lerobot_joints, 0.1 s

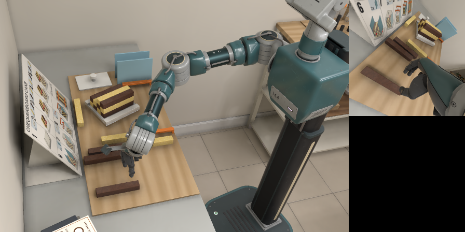R joints 81 16 -93 62 70 -103 146, 626 -96 84, 3 18 -98, -17 -97 -18, 40, tips 15 19 124, 24 74 126, 6 74 125, -10 41 66, -21 39 59. Torso joints 704. Base. Camera 975 659 1128, -41 -61 -68, -87 48 10
{"j1.pos": 80.5, "j2.pos": 16.1, "j3.pos": -92.8, "j4.pos": 61.8, "j5.pos": 69.5, "j6.pos": -103.2, "j7.pos": 145.6, "grip.pos": 42, "thumb_x.pos": 14.8, "thumb_y.pos": 19.3, "thumb_z.pos": 124.2, "index_x.pos": 23.9, "index_y.pos": 74.3, "index_z.pos": 125.7, "middle_x.pos": 6.5, "middle_y.pos": 74.4, "middle_z.pos": 125.4, "ring_x.pos": -9.6, "ring_y.pos": 40.6, "ring_z.pos": 66.1, "little_x.pos": -21.3, "little_y.pos": 38.8, "little_z.pos": 59.4, "t1.pos": 704.3, "forward.pos": 0.0, "left.pos": 0.0, "turn_left.pos": 0.0}

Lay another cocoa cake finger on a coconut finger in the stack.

{"j1.pos": 79.4, "j2.pos": 11.3, "j3.pos": -92.4, "j4.pos": 55.4, "j5.pos": 69.2, "j6.pos": -101.1, "j7.pos": 145.9, "grip.pos": 42, "thumb_x.pos": 15.0, "thumb_y.pos": 18.9, "thumb_z.pos": 124.2, "index_x.pos": 23.9, "index_y.pos": 74.4, "index_z.pos": 125.7, "middle_x.pos": 6.4, "middle_y.pos": 73.8, "middle_z.pos": 125.5, "ring_x.pos": -9.6, "ring_y.pos": 40.6, "ring_z.pos": 66.2, "little_x.pos": -21.5, "little_y.pos": 38.8, "little_z.pos": 58.9, "t1.pos": 704.3, "forward.pos": 0.1, "left.pos": 0.0, "turn_left.pos": 0.0}
